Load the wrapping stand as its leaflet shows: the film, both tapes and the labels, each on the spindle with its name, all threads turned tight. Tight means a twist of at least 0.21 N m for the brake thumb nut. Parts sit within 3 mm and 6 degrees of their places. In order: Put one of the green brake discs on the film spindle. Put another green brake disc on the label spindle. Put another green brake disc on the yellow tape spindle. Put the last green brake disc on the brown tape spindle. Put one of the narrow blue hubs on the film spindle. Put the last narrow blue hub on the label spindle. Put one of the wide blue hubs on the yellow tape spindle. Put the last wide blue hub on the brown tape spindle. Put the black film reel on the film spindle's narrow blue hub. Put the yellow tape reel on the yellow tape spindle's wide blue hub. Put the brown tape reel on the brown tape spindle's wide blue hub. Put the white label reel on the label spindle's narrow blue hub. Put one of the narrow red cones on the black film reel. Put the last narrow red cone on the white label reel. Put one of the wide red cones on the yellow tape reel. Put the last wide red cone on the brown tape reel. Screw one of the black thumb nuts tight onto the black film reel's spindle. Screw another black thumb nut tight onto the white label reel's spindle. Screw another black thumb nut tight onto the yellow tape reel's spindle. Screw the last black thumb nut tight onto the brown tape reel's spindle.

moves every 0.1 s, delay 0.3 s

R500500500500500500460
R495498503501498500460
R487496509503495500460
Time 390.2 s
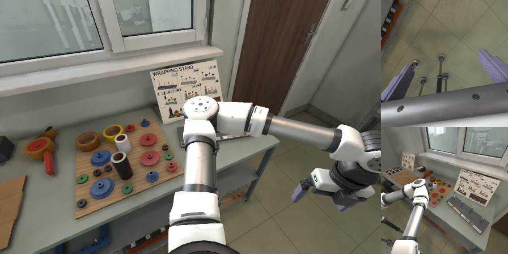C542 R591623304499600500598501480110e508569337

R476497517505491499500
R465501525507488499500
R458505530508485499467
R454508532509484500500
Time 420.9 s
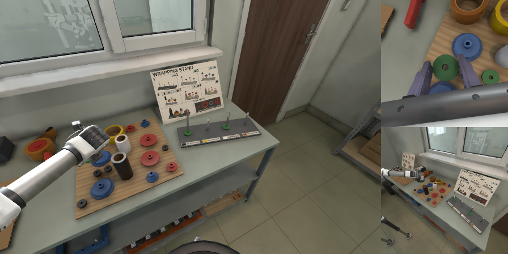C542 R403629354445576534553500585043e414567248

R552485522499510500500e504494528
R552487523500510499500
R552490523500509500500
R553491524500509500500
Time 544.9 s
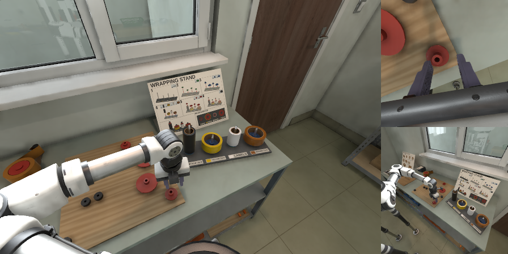C542 R483648329500600500598500521042e417573269

hold
R499508501e500508501
R499516501
R499520501
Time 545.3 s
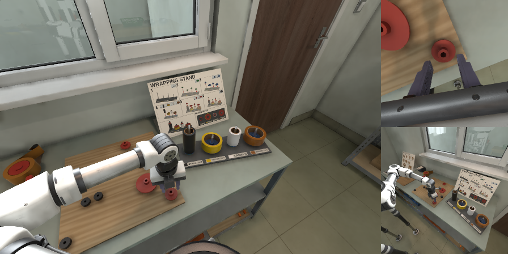C542 R482649327500600500598500521042e416573267

R500517501
R500515500
R500513500
R500509500
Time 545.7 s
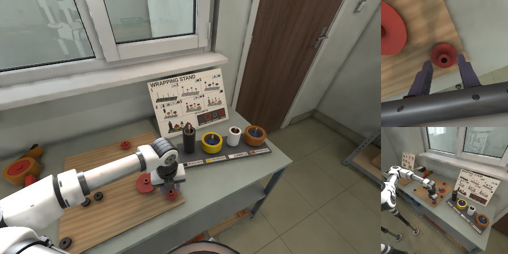C542 R481655328500600500598500521042e416577268

hold
hold
R500500500500500500495
hold
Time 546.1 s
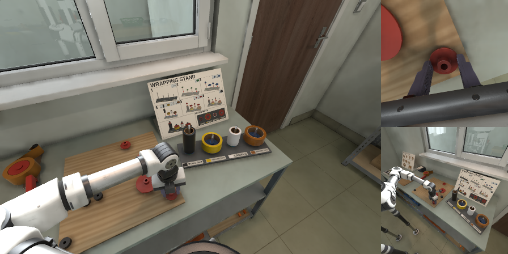C542 R481659328500600500598500521042e416579269

hold
hold
hold
R500500500500500500495
hold
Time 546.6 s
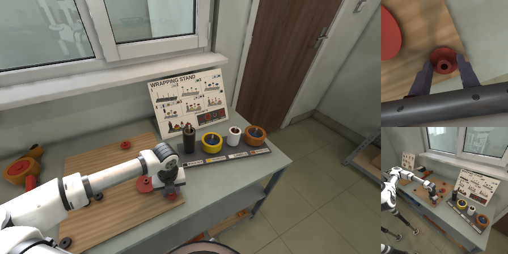C542 R481659328500600500598500521037e416579269

R500500500500500500495
hold
R500500500500500500495
hold
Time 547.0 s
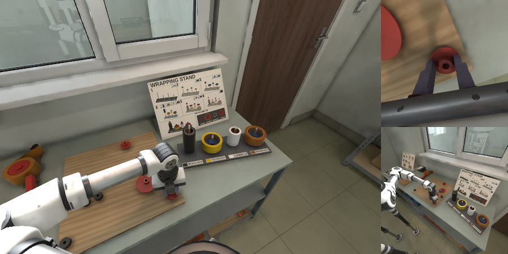C542 R481659328500600500598500521027e416579269

R500500500500500500495
hold
R500500500500500500495
hold
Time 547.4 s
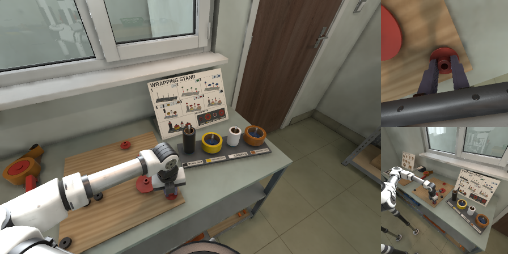C542 R481659328500600500598500521020e416579269

hold
R500490500
R501480502
R503477510
R506479519
R509476529
R511469534
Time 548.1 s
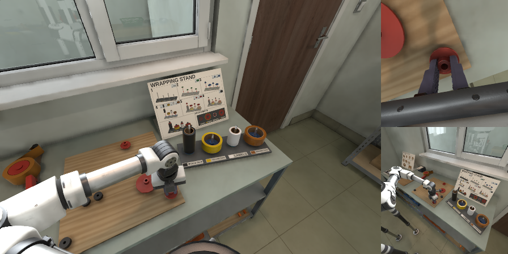C542 R482654328500600500598500521020e416576269

R511464536e511488529
R511462536
R512462536
R512461536
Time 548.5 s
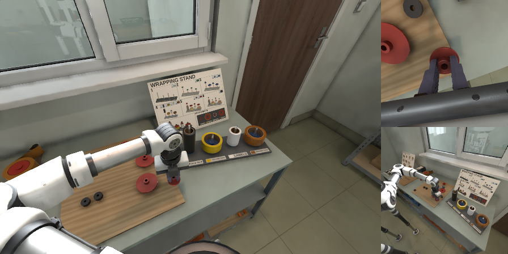C542 R485643340500600499598500521020e420571280

R512462536
R512462536
R512464537
R512466539
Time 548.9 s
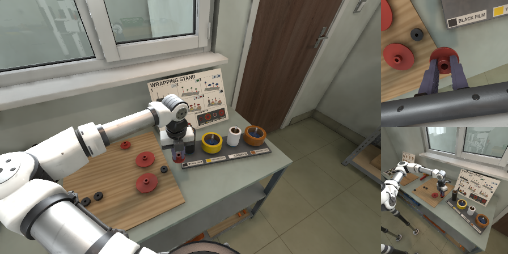C542 R489628354500600499598501521020e427565292

R513470541501500499500
R513476541
R511486536
R509495528
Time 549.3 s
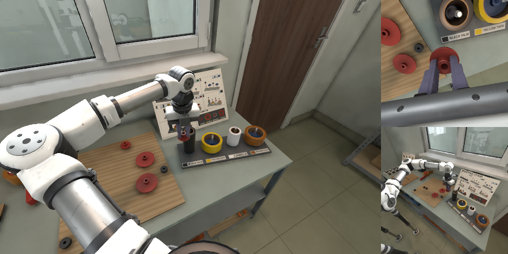C542 R494614370500600499598501522020e436559304

R504500516
R502501506500500500500
R500500500
hold
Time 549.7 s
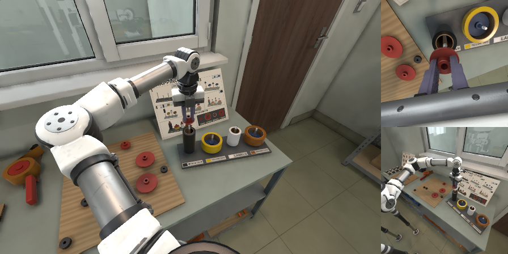C542 R498609383500600500598500521020e444558312

hold
R499508499
R498516498
R498521499
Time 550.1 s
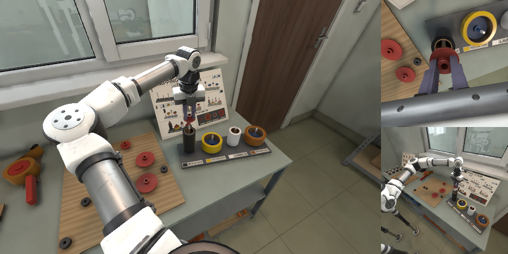C542 R498609383500600500598500522020e444558312

R499518500
R500516500
R500516500
R499516500
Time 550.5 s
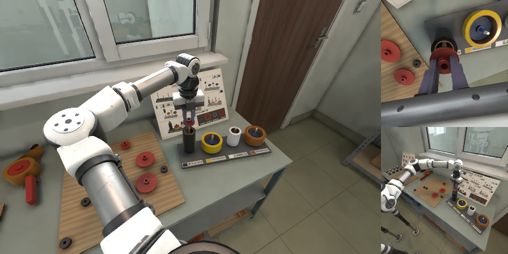C542 R498615383500600500598500521020e443561311

R500516500
R499516500
R499515500500500500519
R499509500
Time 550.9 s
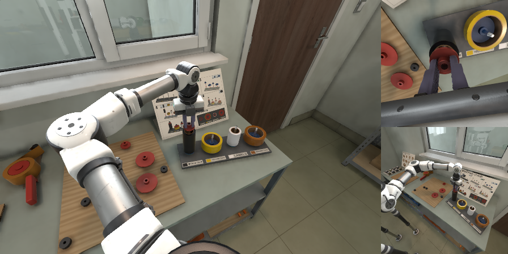C542 R498622383500600500598500521020e442564312

hold
hold
hold
hold
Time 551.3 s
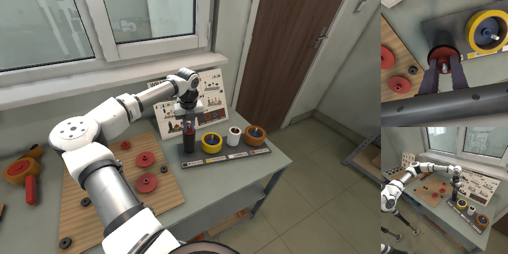C542 R498626383500600500598500521020e442566312

hold
hold
R500487500
R499475500500500500503
R495471501
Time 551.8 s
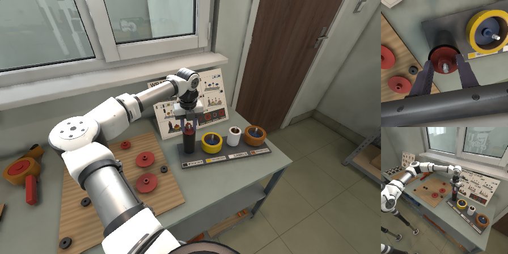C542 R498626383500600500598500521039e442566312

R489479501500499500500
R476489503500497500500
R463497503500496500500
R452507504500495500500
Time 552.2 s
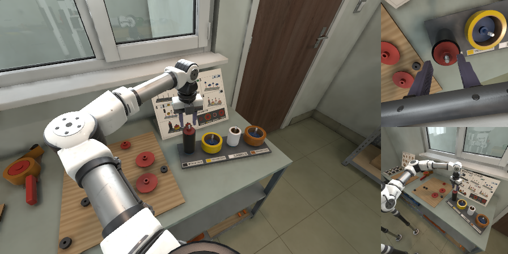C542 R496616383500600500598500522042e442562311

R447514505500494500500
R445521506500494501500
R446523506500494501500
R448526505500494500500
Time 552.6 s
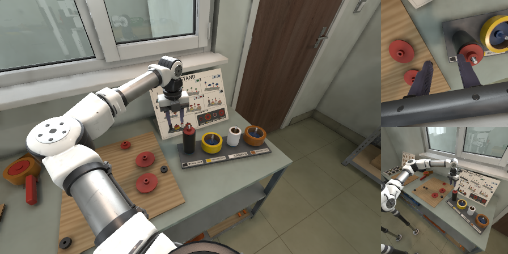C542 R478618385500600500596500528042e436563305

R448528505501494500500
R449529505501494500500
R449529505500494501500
R450529505500494500500
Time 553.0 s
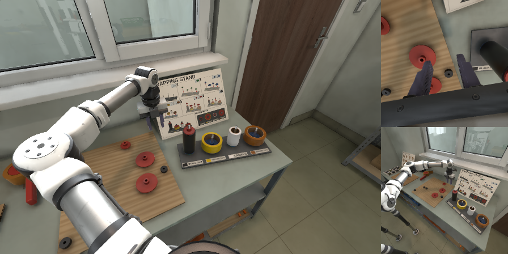C542 R457628387500600500593500536042e431569300

R449529505500494500500
R449528505501494500500
R451525505500494501500
R458520504500495501500
